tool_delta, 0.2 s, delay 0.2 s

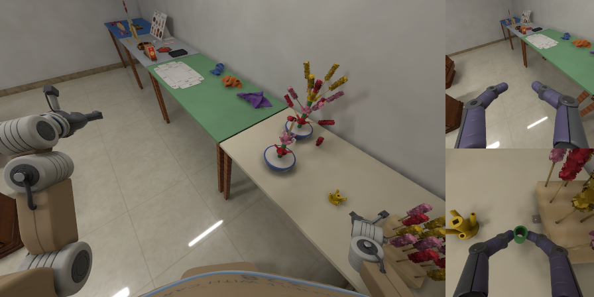R 567 709 221, 61 71 36, 51 0 -86, 17, tips 0 -16 145, 0 17 146. L -433 329 431, -26 44 86, 96 10 25, 41, tips 0 29 146, 0 -28 147. Base. Head -6 49. Camera 762, 0 75 66, 100 0 0

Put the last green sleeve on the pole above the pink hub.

R547443456515502487485t500505499i500494498 L500500500500500500501t500500500i500499500 B500500500 E500500
